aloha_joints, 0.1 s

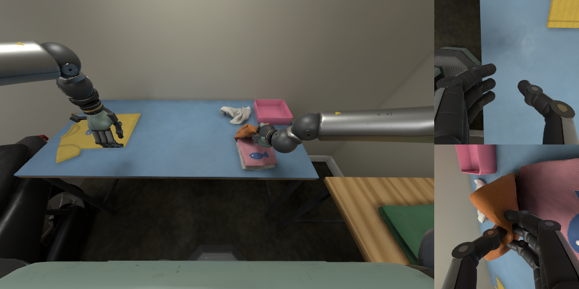R joints 106 49 -123 123 -38 -47 -38, 623 -195 121, 78 7 -62, -62 -6 -78, 4, tips 0 -7 143, 23 6 145, 0 14 148, -23 3 144. L joints 132 50 -141 94 -72 25 -54, 540 412 165, 0 0 -100, 100 0 0, 32, tips 0 26 145, 23 -24 147, 0 -24 147, -23 -24 146. Torso joints 658. Base. Head 0 49. Camera 133 0 602, 66 0 -75, 0 -100 0
[2.310, 0.872, -2.460, 1.633, -1.263, 0.429, -0.945, 0.25, 0.000, 0.026, 0.145, 0.023, -0.024, 0.147, 0.000, -0.024, 0.147, -0.023, -0.024, 0.146, 1.854, 0.857, -2.143, 2.141, -0.668, -0.820, -0.669, 0.03, 0.000, -0.007, 0.143, 0.023, 0.006, 0.145, 0.000, 0.014, 0.148, -0.023, 0.003, 0.144, 0.658, 0.000, 0.000, 0.000, 0.002, 0.849]

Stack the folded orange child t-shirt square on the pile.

[2.310, 0.872, -2.460, 1.634, -1.263, 0.428, -0.945, 0.25, 0.000, 0.026, 0.145, 0.023, -0.024, 0.146, 0.000, -0.024, 0.147, -0.023, -0.024, 0.146, 1.837, 0.881, -2.159, 2.181, -0.636, -0.869, -0.692, 0.00, 0.000, 0.003, 0.138, 0.023, 0.002, 0.144, 0.000, 0.003, 0.144, -0.023, 0.001, 0.144, 0.658, 0.000, 0.000, 0.000, 0.005, 0.850]
